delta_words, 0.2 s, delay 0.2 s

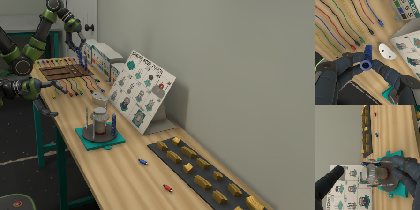R -336 586 1148, 93 35 -14, -38 88 -29, 80, tips 0 -49 145, 12 48 146, -12 48 146. L -373 519 1652, 18 98 3, 95 -17 -28, 9, tips 0 14 144, 12 -13 146, -12 -12 146. Base. Camera 783, 4 44 90, 100 -9 0

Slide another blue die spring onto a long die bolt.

R right 0 tipaway 0 open 1t500500500i500500500m500500500 L right 57 up 2 near 104 cw 9 tipleft 3 close 9t500486494i500512495m500511496 B500500500
